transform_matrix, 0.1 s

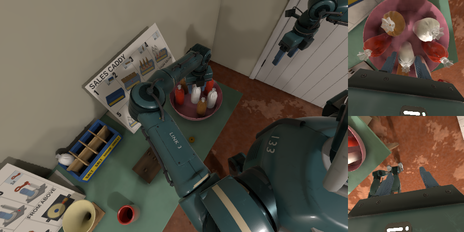R 367 -333 231, 1 0 -100, 0 -100 0, 70. L 491 -13 102, 0 0 -100, -30 -96 0, 50. Base. Camera 121 276 762, 41 -18 -89, -49 -87 -5
right matrix: 1.000 0.001 0.008 0.367 0.001 -1.000 0.003 -0.333 0.008 -0.003 -1.000 0.231; gripper: 0.070
left matrix: 0.955 -0.295 -0.004 0.491 -0.295 -0.955 0.004 -0.013 -0.005 -0.002 -1.000 0.102; gripper: 0.050
base: 0.000 0.000 0.000

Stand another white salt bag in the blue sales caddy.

left matrix: 0.956 -0.295 -0.001 0.491 -0.295 -0.956 0.003 -0.013 -0.002 -0.003 -1.000 0.093
